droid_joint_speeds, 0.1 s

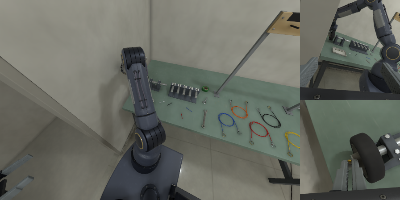R joints 33 36 -16 81 -60 43 101, 374 -693 900, -15 -61 -78, -97 25 -1, 6. L joints 19 32 10 101 51 89 69, 407 90 1082, -25 -97 -7, -91 21 35, 110. Torso joints 503. Camera 4 -69 1509, 25 -55 -80, -91 -41 0

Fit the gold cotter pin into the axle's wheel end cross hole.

[0.26, -0.02, 0.26, -0.17, 0.42, 0.07, -0.54, 0.97, 0.00, 0.00, 0.00, 0.00, 0.00, 0.00, 0.00, 0.00, 0.000]
